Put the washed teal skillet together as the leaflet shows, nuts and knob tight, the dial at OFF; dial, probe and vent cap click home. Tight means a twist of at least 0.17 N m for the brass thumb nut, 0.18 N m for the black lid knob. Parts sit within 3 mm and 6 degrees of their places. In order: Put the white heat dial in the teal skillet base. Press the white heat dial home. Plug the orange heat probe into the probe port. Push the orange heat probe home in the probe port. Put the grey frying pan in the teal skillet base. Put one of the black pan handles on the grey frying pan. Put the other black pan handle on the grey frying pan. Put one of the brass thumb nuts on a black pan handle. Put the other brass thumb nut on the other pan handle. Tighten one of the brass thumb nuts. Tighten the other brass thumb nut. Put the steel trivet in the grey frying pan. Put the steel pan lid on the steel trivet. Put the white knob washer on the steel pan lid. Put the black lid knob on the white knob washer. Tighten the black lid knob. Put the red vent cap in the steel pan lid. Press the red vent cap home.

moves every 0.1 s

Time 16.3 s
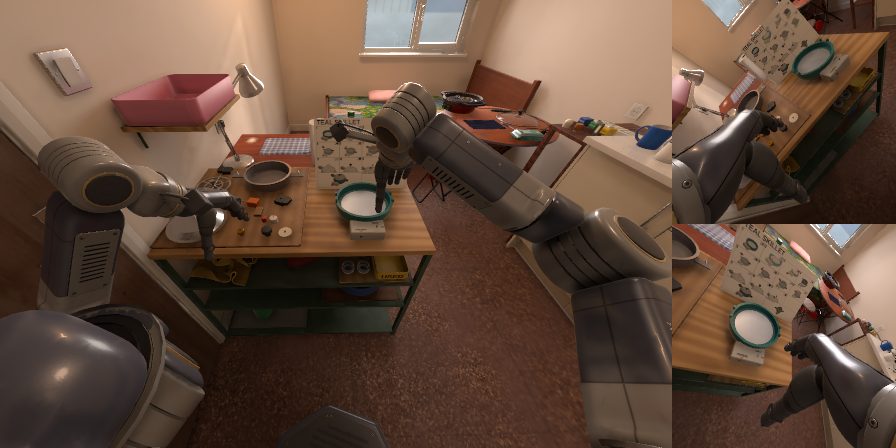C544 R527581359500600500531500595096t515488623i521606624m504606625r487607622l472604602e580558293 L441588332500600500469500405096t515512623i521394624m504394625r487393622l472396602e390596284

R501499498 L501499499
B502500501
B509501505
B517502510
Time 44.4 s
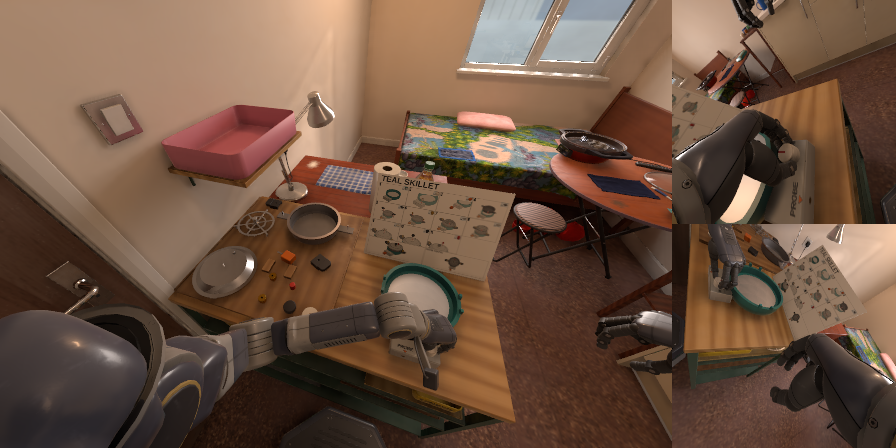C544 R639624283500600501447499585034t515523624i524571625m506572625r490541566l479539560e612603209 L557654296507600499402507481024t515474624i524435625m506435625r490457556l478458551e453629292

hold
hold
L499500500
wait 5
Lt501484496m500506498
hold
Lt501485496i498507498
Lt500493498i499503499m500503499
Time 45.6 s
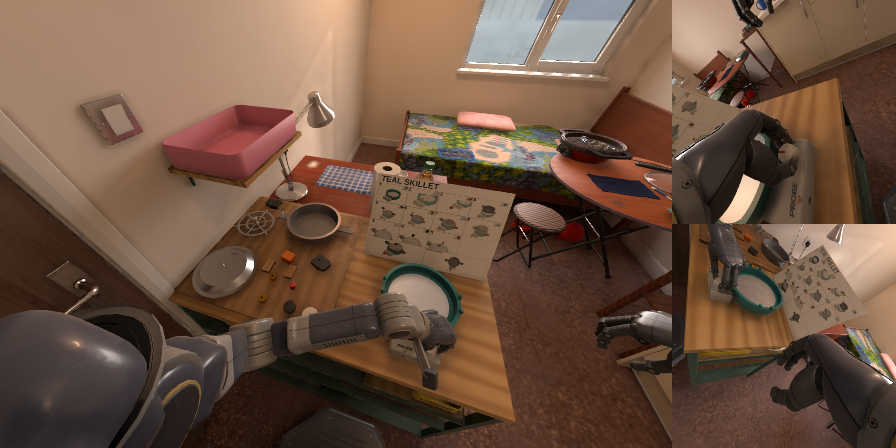C544 R639624283500600501447499585034t515523624i524571625m506572625r490541566l479539560e612603209 L557655297507600499402507481024t515474624i524435625m506435625r490457556l478458551e453629292

L499501499500499500500t500501500i500499500m500499500
Lt500502500i501498500m500498500
L499500499500501500500t500503500i500497500m500497500
L499495499t500503500i500496500m500496500
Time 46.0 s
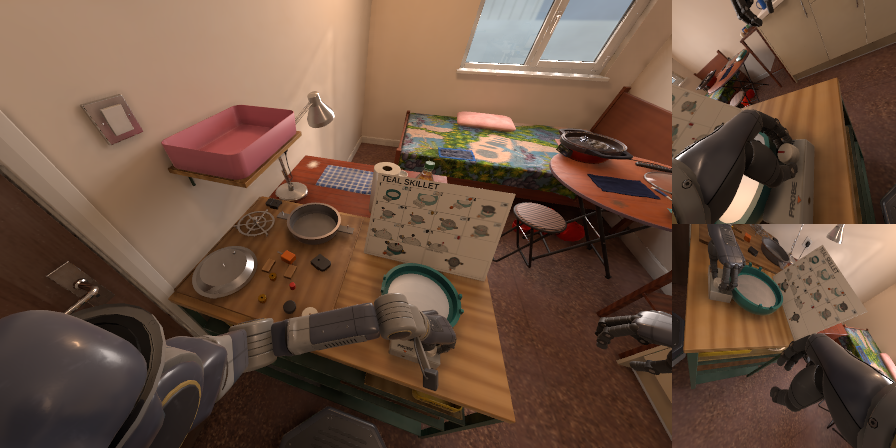C544 R639624283500600501447499585034t515523624i524571625m506572625r490541566l479539560e612603209 L557655296507600499402507481030t515477624i524433625m506432625r490457556l478458551e453629292

L499488500500501501500t500503500
L500486500501500504500t500501500i500496500m500497500r500500503l501502502
L501489500501500507500r500501504l501502503
L501494499501500506500r500502507l501502506
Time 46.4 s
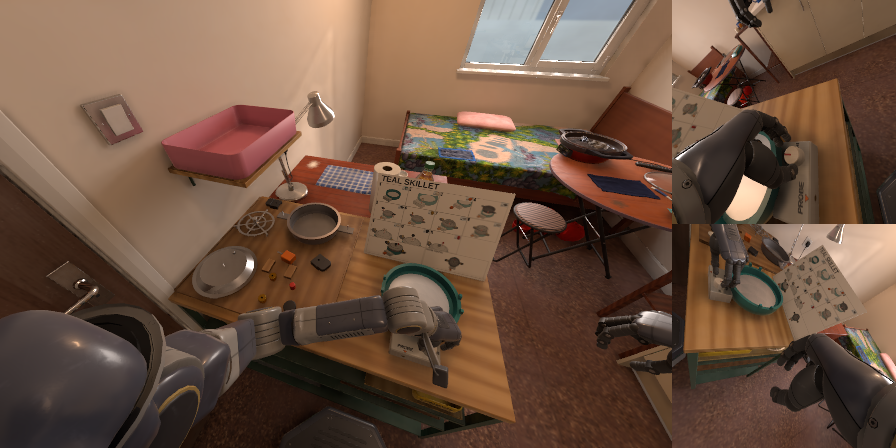C544 R639624283500600501447499585034t515523624i524571625m506572625r490541566l479539560e612603209 L558650297500600500402500482035t515479624i524429625m506429625r490458559l479460554e457626297

Lt500499500m500499500
Lr500500504l500501503
Lr500500502l500500502
Lt500498500i500501500m500501500r500500503l500500502
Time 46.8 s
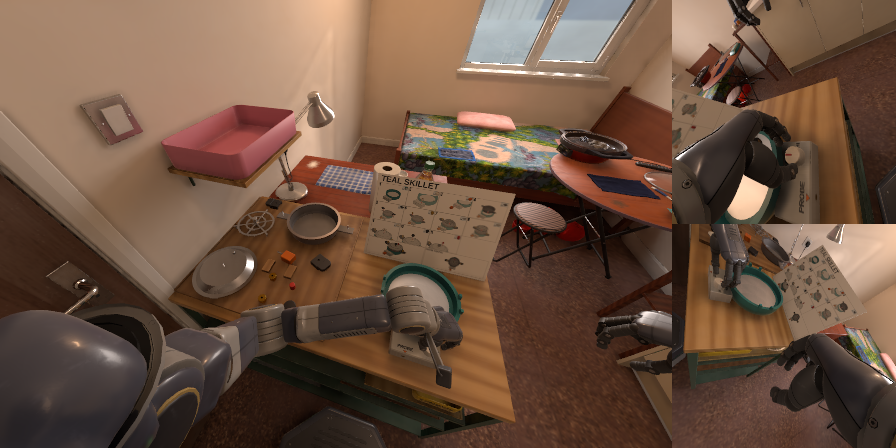C544 R639624283500600501447499585034t515523624i524571625m506572625r490541566l479539560e612603209 L558650297499600500402499481035t515478624i524428625m506428625r490459564l479461558e459625298

L499499499500500499500t500495500i500504500m500504500r500501502
L498498499t500495500
L498498499500500499500t500495500i500504500m500504500
Lt500496500i500504500m500504500
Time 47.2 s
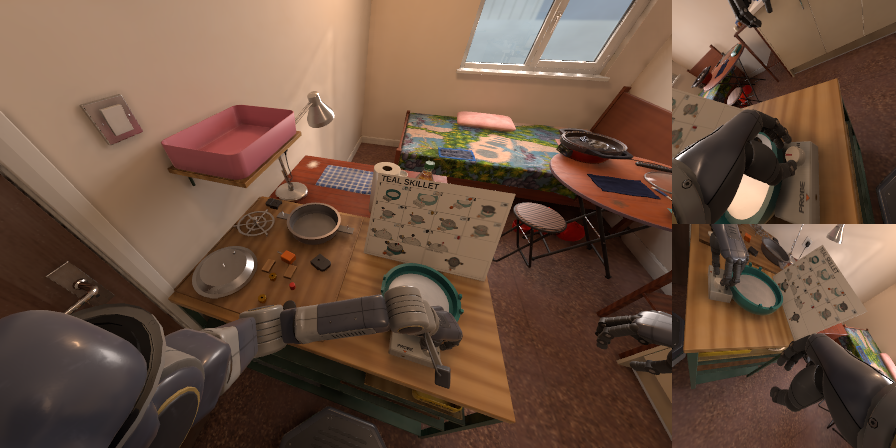C544 R639625283500600501447499585034t515523624i524571625m506572625r490541566l479539560e612603209 L558650296500600500402500481025t515473624i524433625m506433625r490460566l479461559e458625297

Lt500496500i500504500m500504500
Lt500496500i500504500m500504500
Lt500496500i500504500m500504500
Lt500496500i500504500m500504500
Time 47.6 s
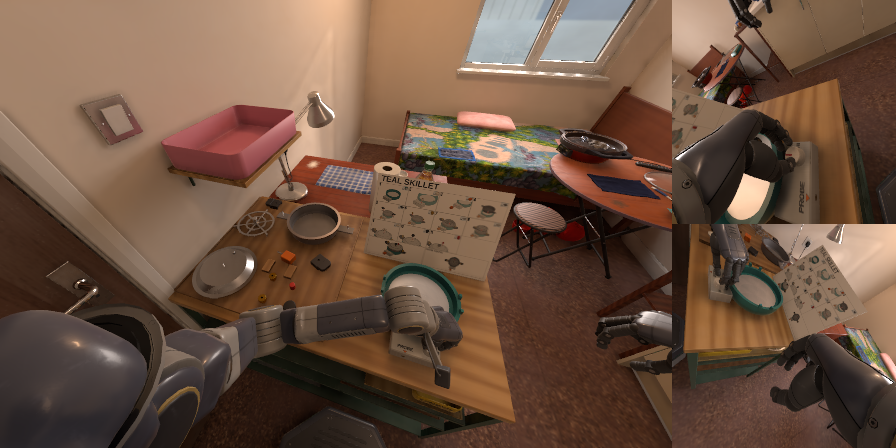C544 R639624283500600501447499585034t515523624i524571625m506572625r490541566l479539560e612603209 L558650296500600500402500481016t515468624i524437625m506437625r490460566l479461559e458625297

Lt500496500i500505500m500504500
Lt500496500i500505500m500504500
L499500499t500496500i500505500m500504500
L499502499t500496500i500505500m500504500
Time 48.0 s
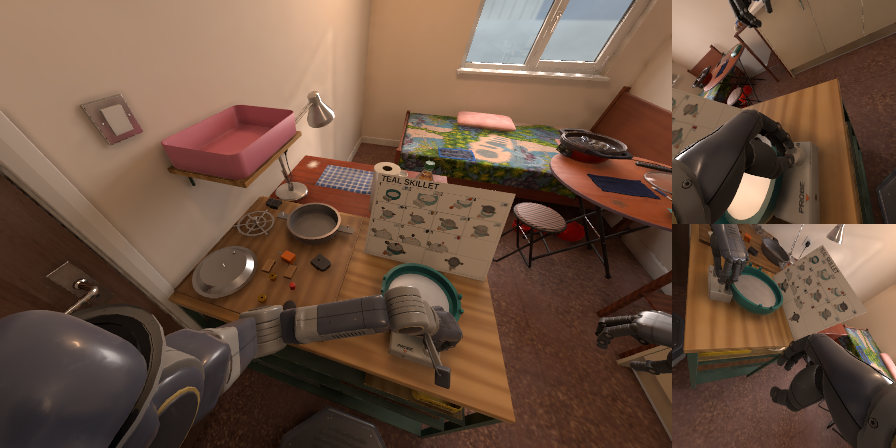C544 R639624283500600501447499585034t515523624i524571625m506572625r490541566l479539560e612603209 L558650296500600500402500481005t515463624i524444625m506443625r490460566l479461559e458625297

L499504499t500496500i500505500m500505500
L498507500t500496500i500505500m500505500
L498509500t500495500m500505500
L498511499t500496499i499502499m500502499
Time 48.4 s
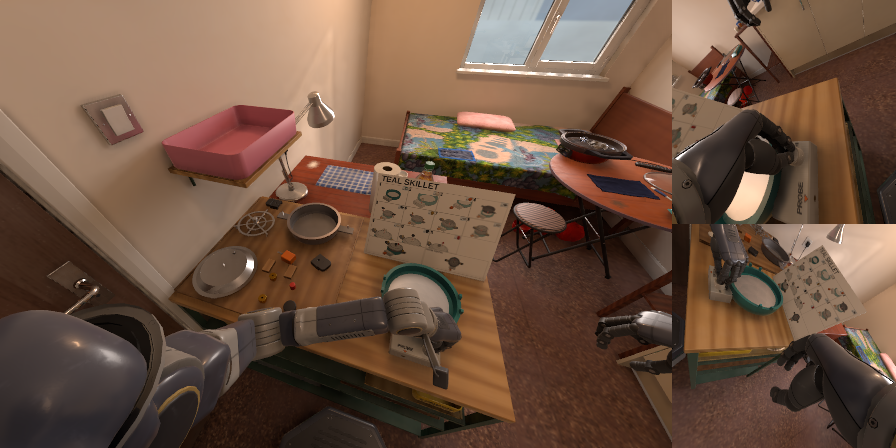C544 R639624284500600501447499585034t515523624i524571625m506572625r490541566l479539560e612603209 L558651297501600500402501481000t515459625i524449626m506449625r490460566l479461559e458626297

L499515499t500489496i498505498m500504498r500499498l500500498
L499519500t502485494i498508497m500506496r500500497l501500497
L499520500t502486495m500506497r500500497
Lr500500497l501499497
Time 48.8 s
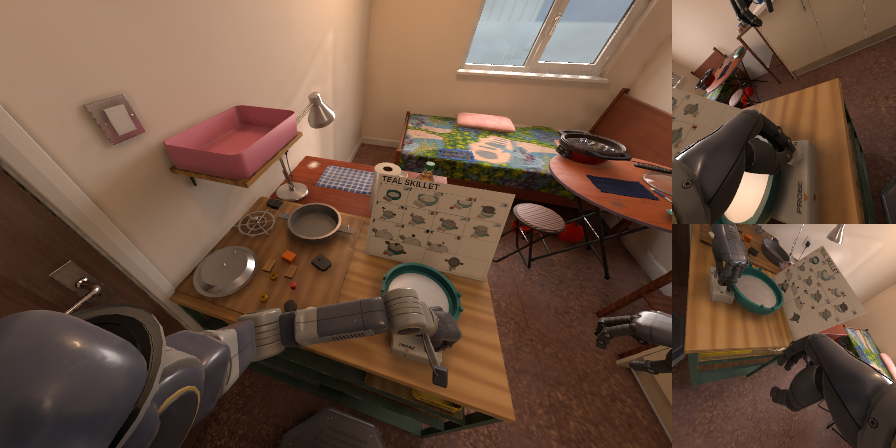C544 R640625284500600501447499585034t515523624i524571625m506572625r490541566l479539560e613603210 L559652298503600501402503481000t515456623i524450625m506449624r490460563l479461556e458626297

L497515498r500500497
L496508498r500500497l500500498
L496500497r500500497l500500498
L497492497
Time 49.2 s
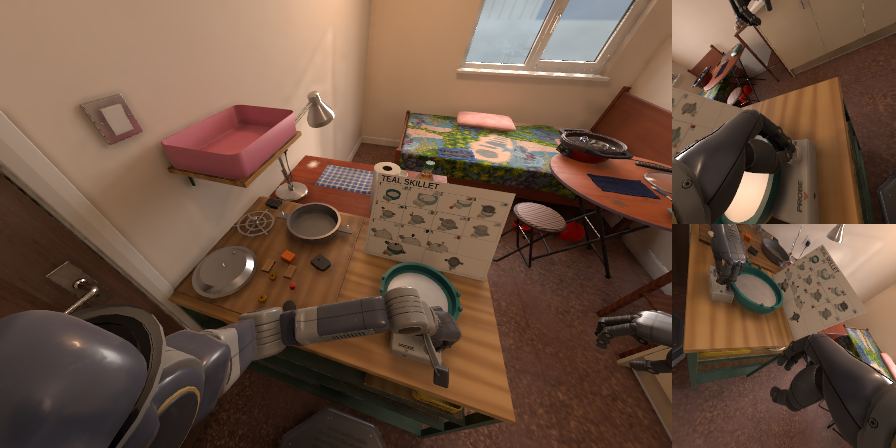C544 R639625284500600500447500585034t515523624i524571625m506572625r490541566l479539560e612603209 L558651297500600500402500481000t515456624i524450625m507449624r490460559l479460554e458626296

L498490497r500499497l500499498
L498493499l500499498
hold
Lr500499499l500499499
hold
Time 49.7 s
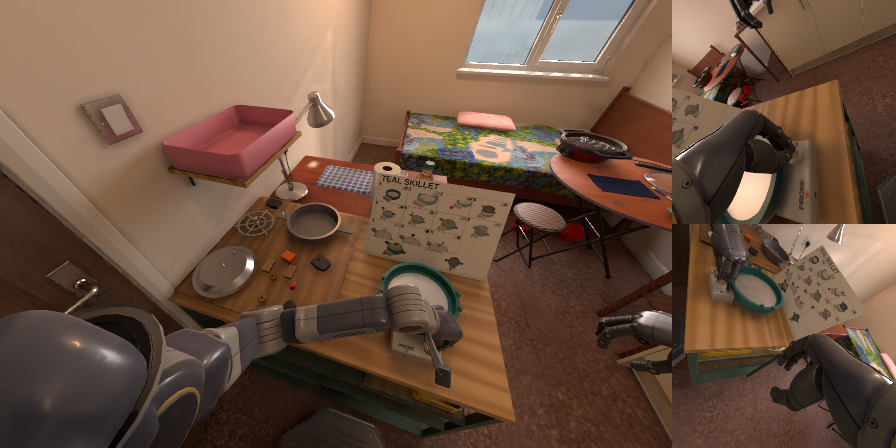C544 R639624283500600501447499585034t515523624i524571625m506572625r490541566l479539560e612603209 L558649297500600500402500481000t515456624i524450625m507449624r490459557l478459551e459625297

L498492500t501495497i499500499m500500499r500499500l500500501
L496483501500499500500t500514501i501485502m501483502r500501502
L485482509500497500500t500532501i501470501m500474501r500501506l500501505e494496506
L471488521500494500500t500535501i500469500m500470501l501502507e480502499
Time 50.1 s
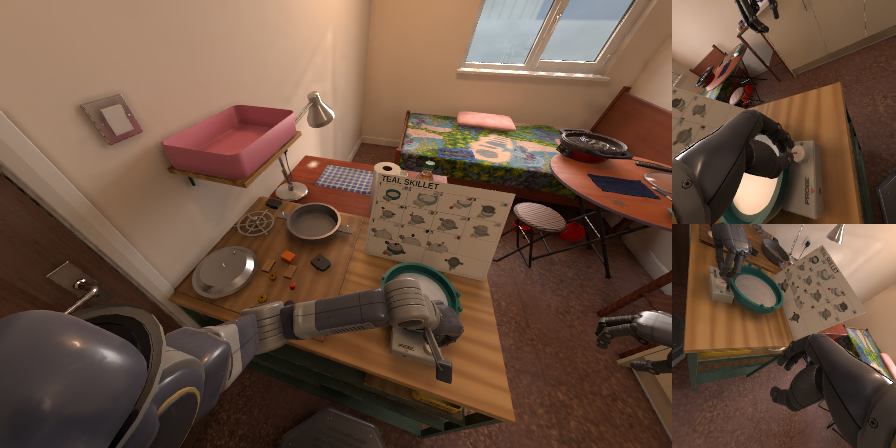C544 R639624283500600501447499585034t515523624i524571625m506572625r490541566l479539560e612603209 L556644297500600500402500480004t515461623i525442626m507441625r490459558l478459552e458624299

L461495528500491500500t500525500i499478499m499479500e472509489
L457500531500490500500r500500502e470512482
L456503531500490500500r500500502l500500502e472511479
L456504531500490501500l500500501
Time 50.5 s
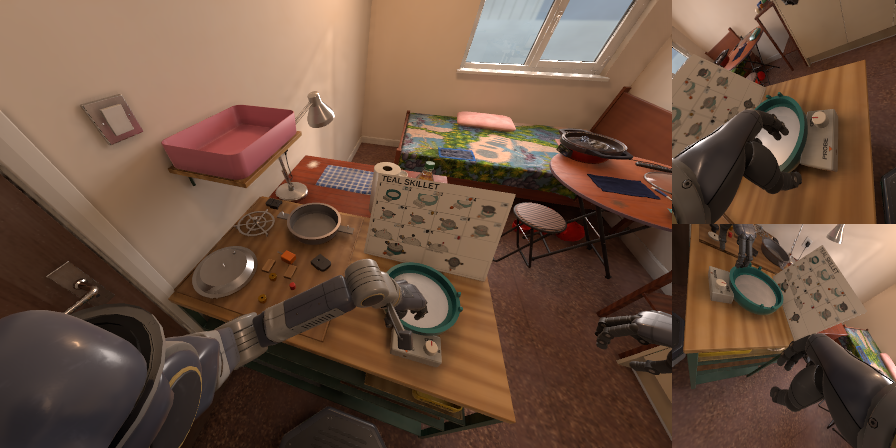C544 R639624283500600501447499585034t515523624i524571625m506572625r490541566l479539560e612603209 L540643310501600500405501467062t515492624i524415626m506415626r490459563l479461559e445629292

L457504532500490501500r500500502
L457504532500490500500
L456504532500491500500
L456503531500491501500
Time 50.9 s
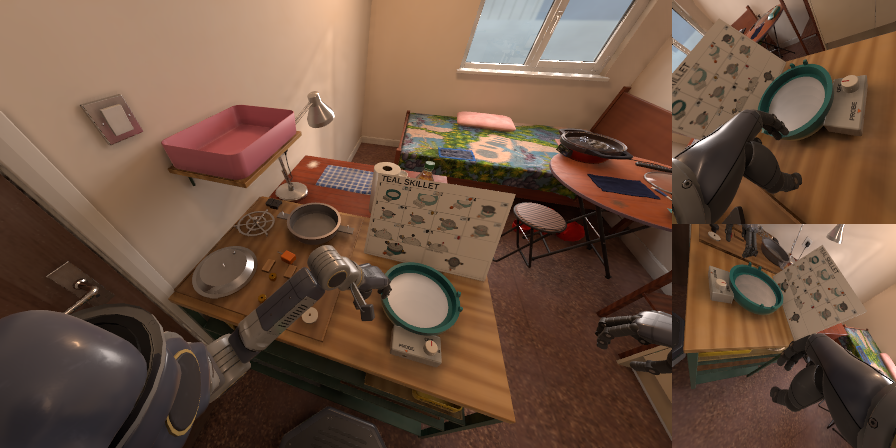C544 R639625283500600501447499585034t515523624i524571625m506572625r490541566l479539560e612603209 L520645326501600500412501452063t515493624i524415626m506414626r490459565l479461560e438632281

L456503531500490501500e489501489
L457504532500490500500e489500492
L457504532500490500500
L456503532500490500500
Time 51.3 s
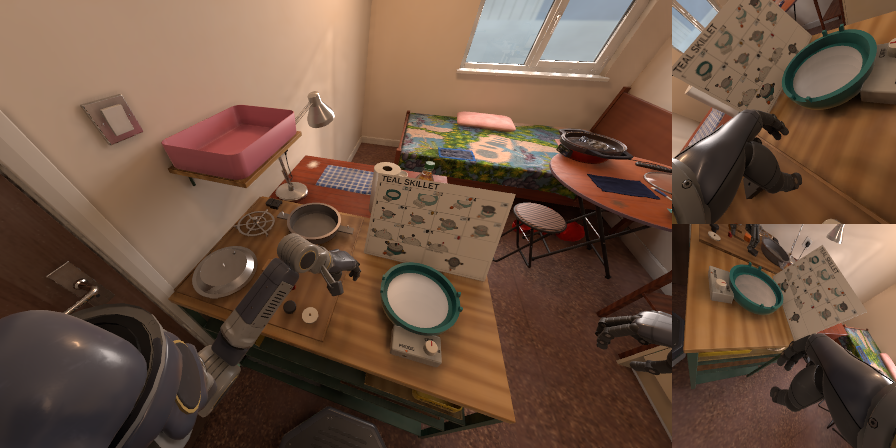C544 R640625283500600501447499585034t515523624i524571625m506572625r490541566l479539560e612603209 L501647341501600500420500439063t515493624i524415626m506414626r490459565l479461560e434633277

L456503532500490501500
L457503532501490501500
L457504531501490500500
L456504531500490500500
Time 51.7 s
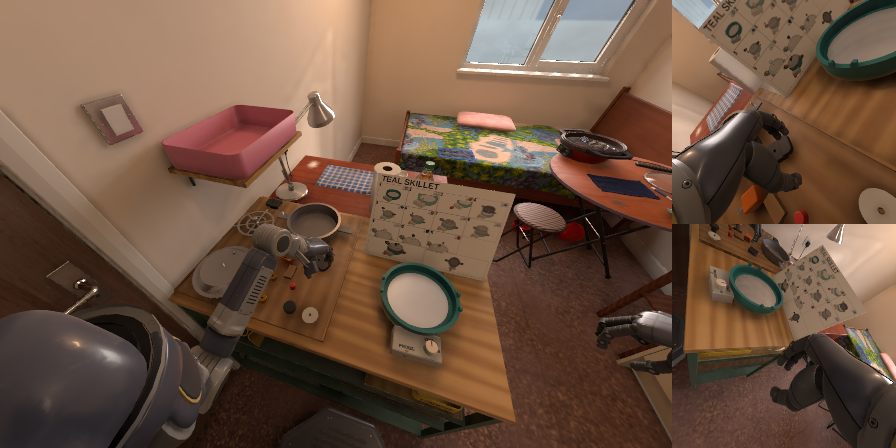C544 R640625283500600501447499585034t515523624i524571625m506572625r490541566l479539560e612603209 L485648353500600500429500430063t515493624i524415626m506414626r490459565l479461560e430632277

L456503532500490500500e485492511
L457503532500490500500
L457503531500490500500
L458504530501491500500
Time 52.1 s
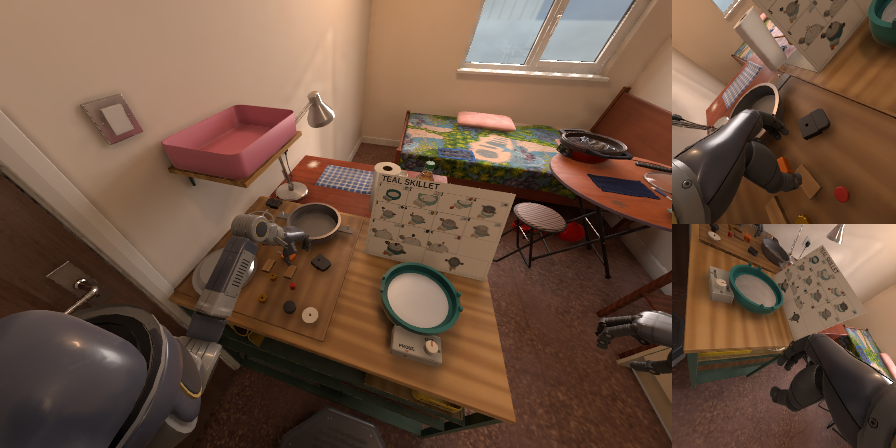C544 R640624283500600501447499585034t515523624i524571625m506572625r490541566l479539560e612603209 L464650369501600499442500419063t515493624i524415626m506414626r490459565l479461560e425628282

L468508522501493500500
L482513512500496501500
L493511504
hold
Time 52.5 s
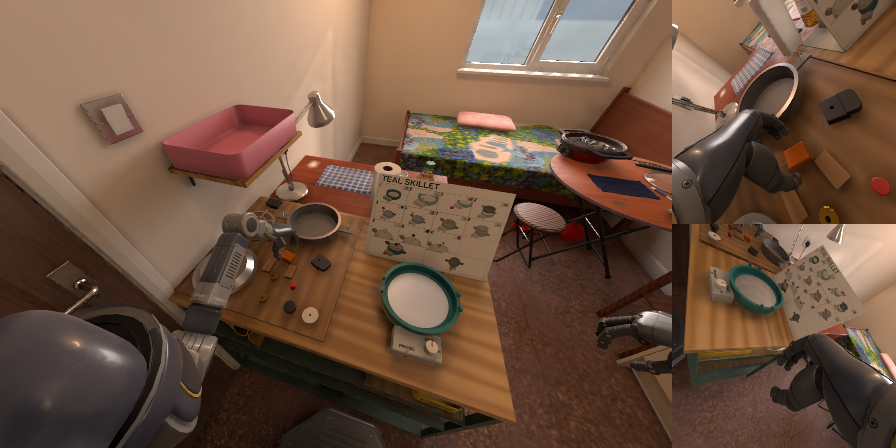C544 R640624283500600500447500585034t515523624i524571625m506572625r490541566l479539560e612603209 L455654376500600499447499415063t515493624i524415626m506414626r490459565l479461560e423627284

hold
hold
L500506500501500500500t500498500i500501500m500502500
R499499499500499500500 L501512501t500495500i500504500m500505500
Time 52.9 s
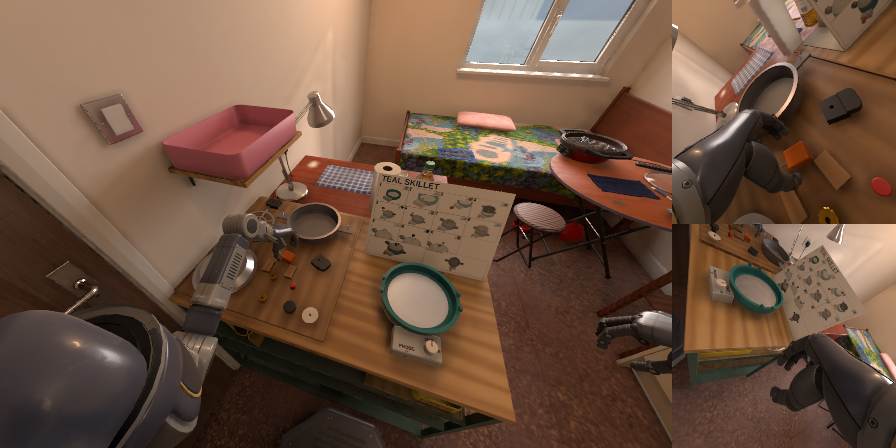C544 R640624283500600501447500585034t515523624i524571625m506572625r490541566l479539560e612603209 L455655376500600500448500415063t515492624i524415626m506414626r490459565l479461560e424627284

L501515500t500495500
L501515499t500495500i500504500m500505500
L500513499t500496500i500505500m500506500
L499509499t500496500i500505500m500506500
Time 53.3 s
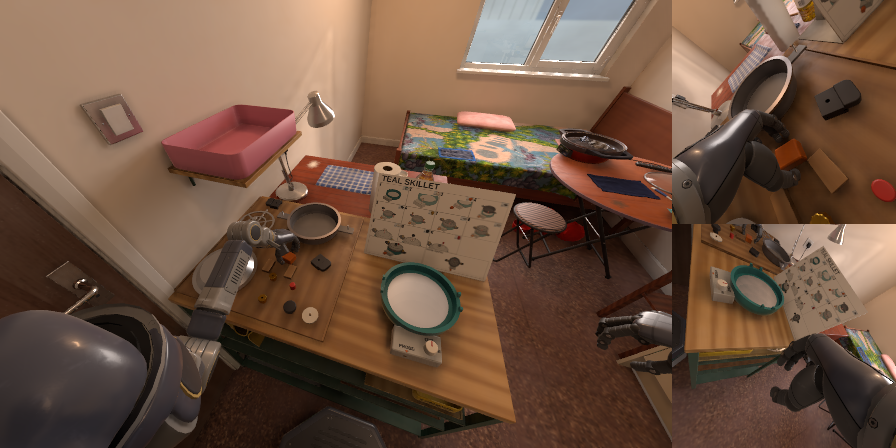C544 R640624283500600500446500584034t515523624i524571625m506572625r490541566l479539560e612603209 L456661376500600500448500415053t515487624i524419626m506420626r490459565l479461560e425629282

L499505499t500496500i500506500m500506500
L499503500t500496500i500506500m500506500
Lt500496500i500506500m500506500
Lt500496500i500506500m500506500
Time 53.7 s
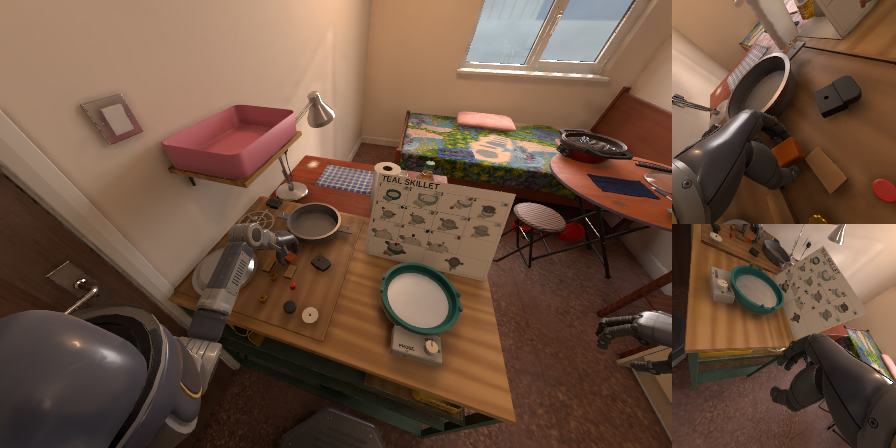C544 R640624283500600500446500584034t515523624i524571625m506572625r490541566l479539560e612603209 L456663377500600500447500415039t515482624i524427626m506429626r490459565l479461560e425629282

Lt500496500i500506500m500506500
R498500501 Lt500496500i500506500m500506500
R492501506500502500500 Lt499501500i499507500m500501499
R484503514500504500500 Lt500493499i499503499m500504498
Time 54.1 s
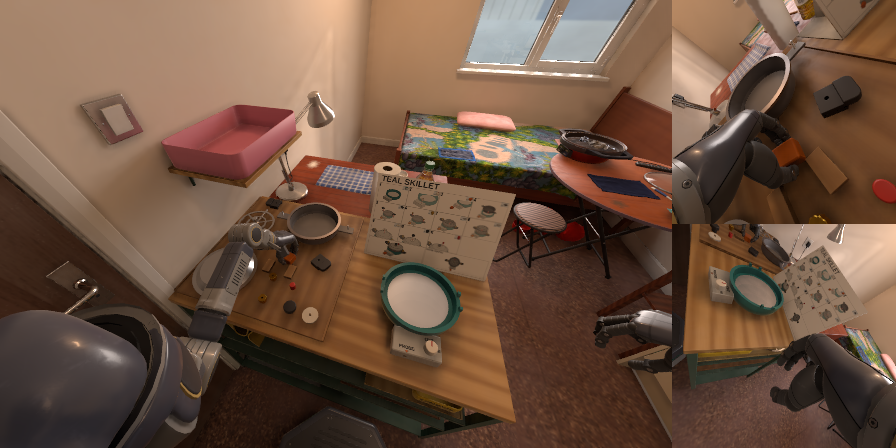C544 R638625285500600500447500585034t515523624i524571625m506572625r490541566l479539560e612603209 L456663377500600500447500415033t515481625i524433626m506433626r490459565l479461560e425629282

R473506523500506500500 Lt501482496i499506497m500508496r500500498l500500498
R466508531500507500500 L500498499t503472493i499510496m500511496r500500497l501500497
R462509535500508500500e493512512 L501490497500501499500t503472492i498512496m499512495
R461509535500508500500 L505483492500503499500m499513495r499500497l501499497e495498500
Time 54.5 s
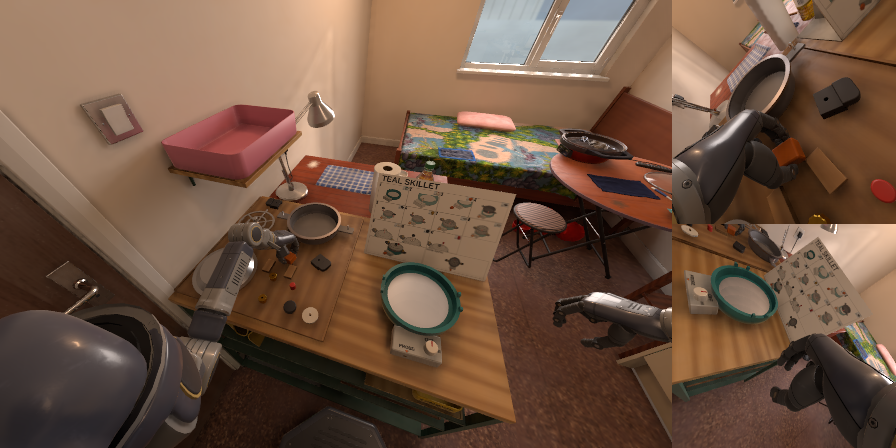C544 R628628295500600500455500589034t515523624i524571625m506572625r490541566l479539560e609609213 L456663376500600500447500415031t515479624i524433625m507433625r491459563l479461557e425629282

R461509535500508500500 L516483479501508500500i498513496r499500497
R462509535500508499500 L528488466500512500500t502474493l500500498
R462509535501508500500 L534493460500515500500r500499497l500500498
R462509535501508500500 L535495459500516500500
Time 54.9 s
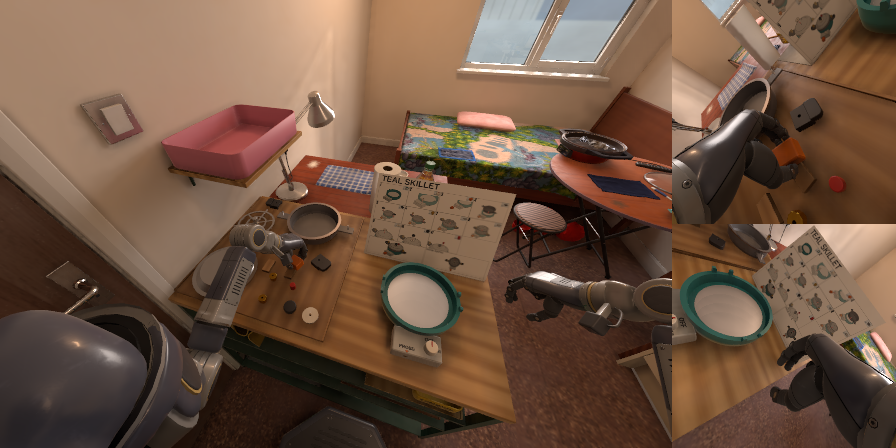C544 R609632313500600500467500595034t515523624i524571625m506572625r490541566l479539560e606613221 L467656364500600501434501425030t515479624i524433625m506434625r490459560l479460554e428631276

R462509535500508500500 L535495458500516500500r500499497l500499498
R462509535500508500500e496502526 L535495458499516500500
R462509535501508500500e496500528 L535495459499516500500
R462509535501508500500e494500530 L534495459500516500500r500499499l500499498
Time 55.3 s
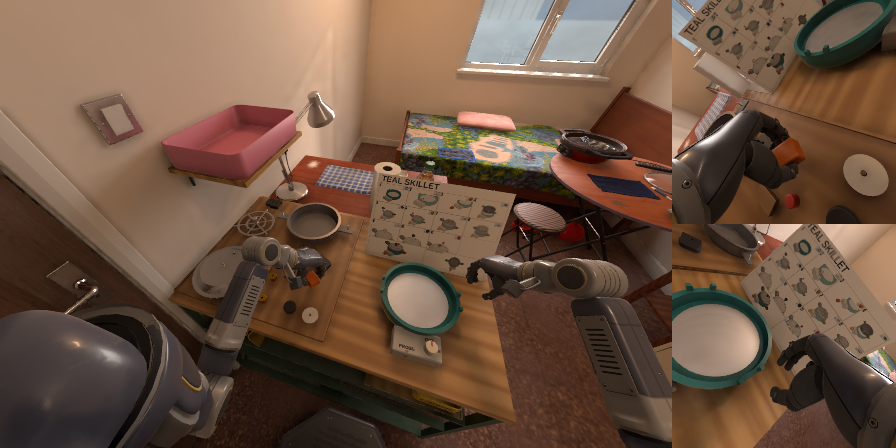C544 R593637329500600499479501598034t515523624i524571625m506572625r490541566l479539560e604614233 L482654346500600501418501443030t515479624i524433625m506434625r490459557l478459552e434635267

R462509535501508500500e492500533 L534496458500516500500
R461509535500508500500e490498535 L535495458499516500500
R462509535500508500500e488496537 L535495459499516500500
R462509535501508499500e485495537 L535495459499516499500
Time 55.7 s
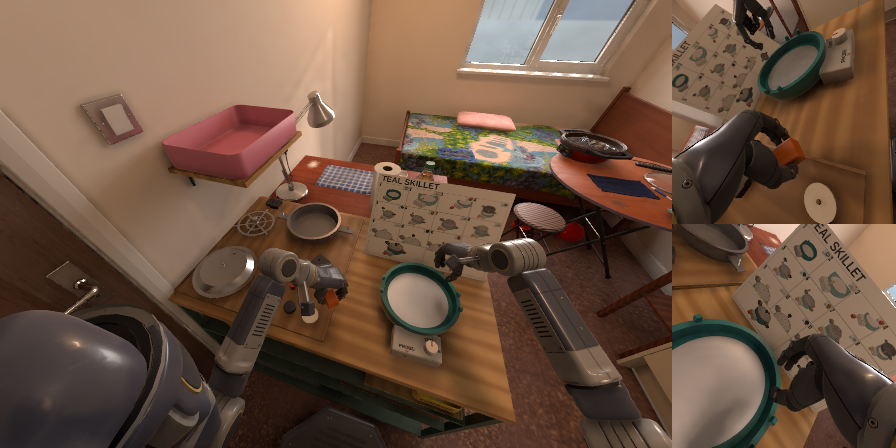C544 R579640343500600499489501599034t515523624i524571625m506572625r490541566l479539560e600613249 L495653330500600501408500461030t515479624i524433625m506434625r490458557l478458551e441637261

R463509535501508499500e483494537 L534496458500515499500
R465509532501507500500e482493535 L534495458500515500500
R475510522501505500500 L535495458500516500500
R486511512501503500500 L534495458500516500500e492499514
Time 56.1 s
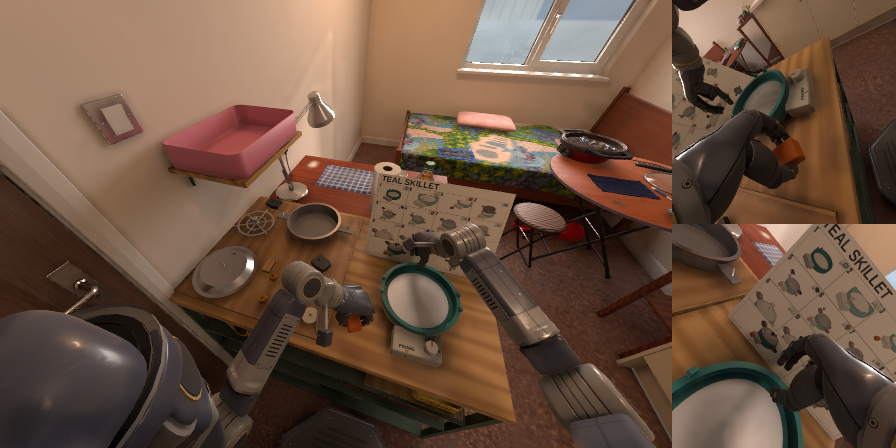C544 R563645358500600499500501600034t515523624i524571625m506572625r490541566l479539560e594611262 L510651312500600501401500484030t515479624i524433625m506434625r490458557l478458551e444637257

R495507505 L535495458499516500500e489498524
L535495459499516499500e490496533
L535496459500515499500e495494539
L533498460500515499500
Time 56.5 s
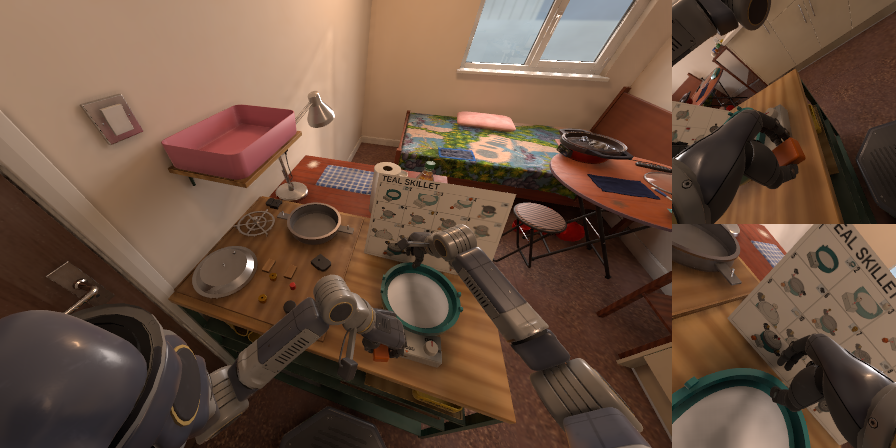C544 R561648360500600500502500600034t515523624i524571625m506572625r490541566l479539560e592611263 L525649294500600500400500508030t515479624i524433625m506434625r490458557l478458551e441636271

L529506465500513500500
L523515473500510500500
L514523483499506499500
L507526491499503499500
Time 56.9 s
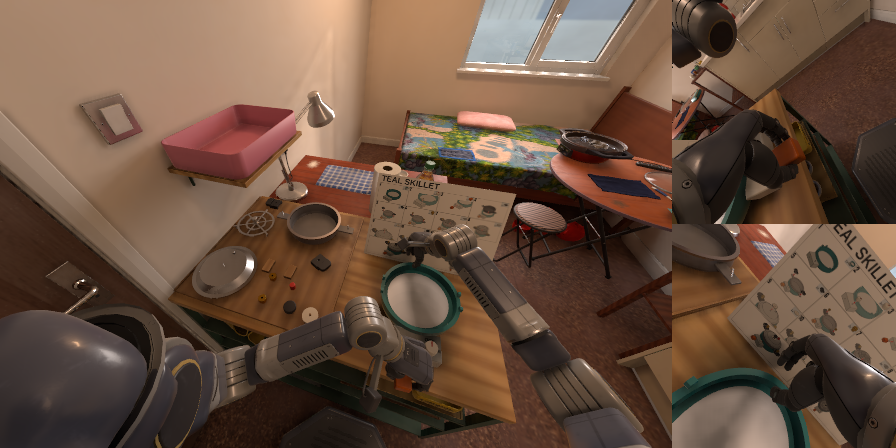C544 R561647360500600500502500600034t515523624i524571625m506572625r490541566l479539560e592611263 L537653280500600500403500526030t515479624i524433625m506434625r490458557l478458551e444634277

L502523496500501499500
L500518499
L499510500
hold
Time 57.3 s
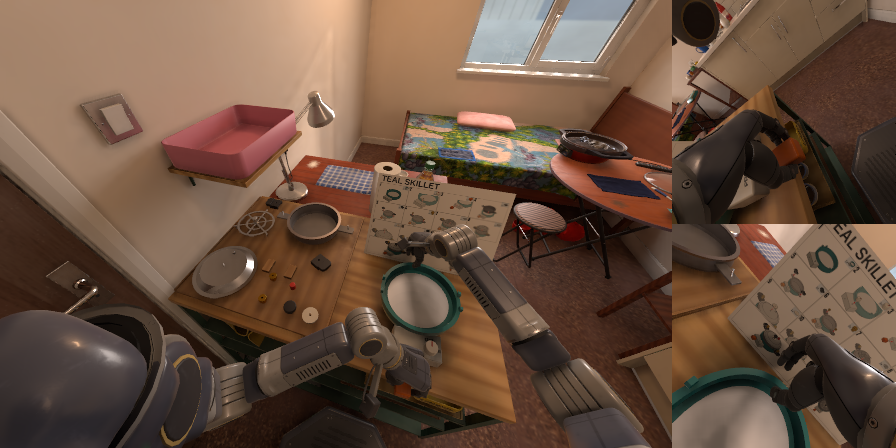C544 R561647360500600500502500600034t515523624i524571625m506572625r490541566l479539560e592611263 L538663279501600500404501527030t515479624i524433625m506434625r490458557l478458551e443636270

hold
L500500499
hold
R499500499500501500500 L499500500500501500500
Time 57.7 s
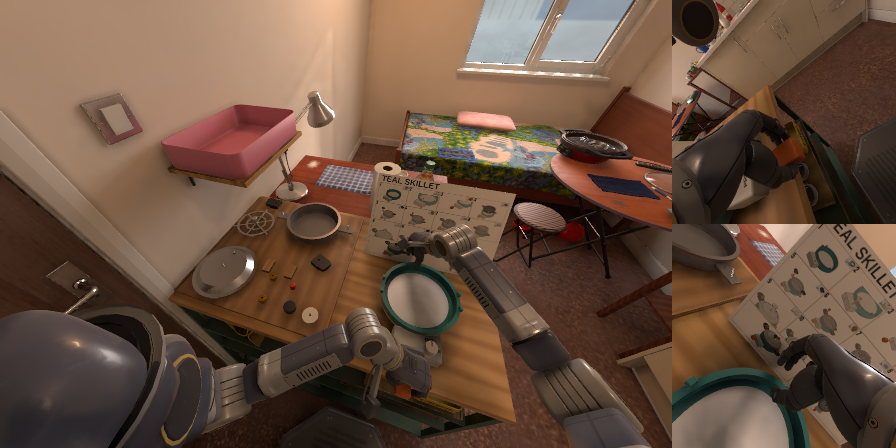C544 R561647360500600500502500600034t515523624i524571625m506572625r490541566l479539560e592611263 L538663279501600500404501527030t515479624i524433625m506434625r490458557l478458551e443636270

R499506499 L501501502500502501500t501473492i499513497m500512496r500499499
R500512499 L504503505500503501500
R500514499 L505502508
R500515498 L503500509500501500500
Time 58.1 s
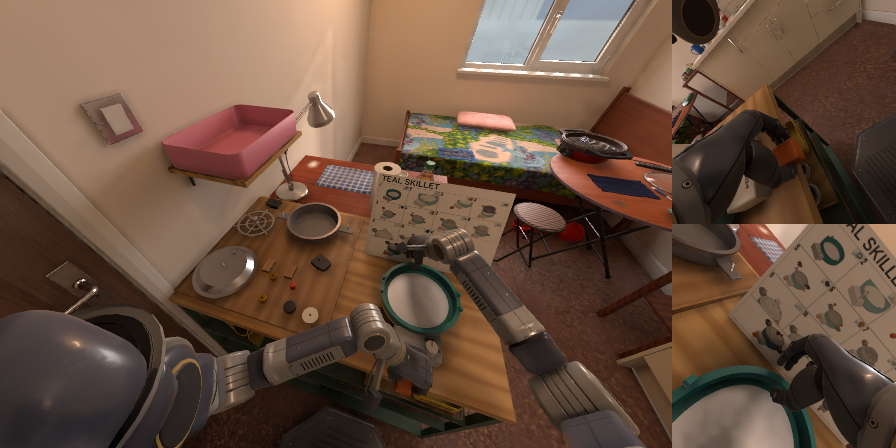C544 R562652360500600500502500600034t515523624i524571625m506572625r490541566l479539560e591613262 L540664281500600500405500530030t514478624i525434626m507433626r490457556l478458551e444635277

R500514498 L502499508
R500512498 L502499510
R499508499 L503499513
L503499514
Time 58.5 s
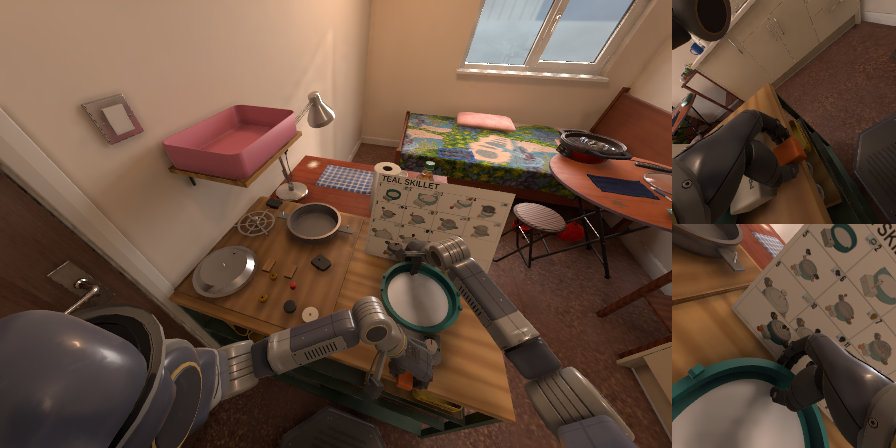C544 R562657360500600500502500600034t515523624i524571625m506572625r490541566l479539560e590615262 L541664284499600499405500531030t518478624i525433626m507433626r490457556l478458551e445633282

L502500512
hold
hold
L499499505t496474492
